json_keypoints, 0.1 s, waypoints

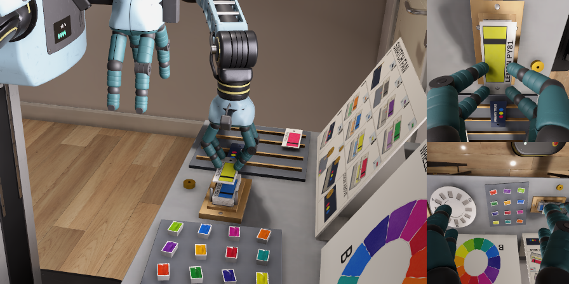R 366 -348 320, 0 0 -100, 0 100 0, 112, tips 19 -66 131, 19 66 131, -19 66 131, -19 -66 131. L 465 -91 81, -1 1 -100, -100 2 1, 21, tips 19 19 130, 19 -19 130, -19 -19 131, -19 18 131. Base. Camera 579 -1092 611, -13 89 -44, 99 16 3
{"right": {"points": [365.7, -348.4, 439.9, 365.5, -414.1, 319.9, 365.5, -282.4, 320.0], "thumb": [18.6, -65.9, 131.2], "index": [18.6, 65.7, 131.2], "middle": [-18.6, 65.7, 131.2], "ring": [-18.6, -65.7, 131.2]}, "left": {"points": [466.5, -91.6, 200.8, 444.8, -90.2, 81.0, 486.0, -91.1, 80.6], "thumb": [18.6, 18.5, 130.3], "index": [18.6, -18.9, 130.5], "middle": [-18.6, -19.0, 130.7], "ring": [-18.6, 18.4, 130.7]}, "base": [0.0, 0.0, 0.000]}

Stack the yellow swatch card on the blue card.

{"right": {"points": [365.7, -347.7, 440.0, 365.6, -413.5, 320.0, 365.6, -281.8, 320.1]}, "left": {"points": [467.4, -93.9, 195.2, 454.1, -93.2, 75.2, 480.7, -93.8, 75.2], "thumb": [18.6, -0.5, 122.3], "index": [18.6, 11.1, 115.5], "middle": [-18.6, 11.0, 115.7], "ring": [-18.6, -11.6, 115.7]}, "base": [0.5, -0.1, 0.000]}
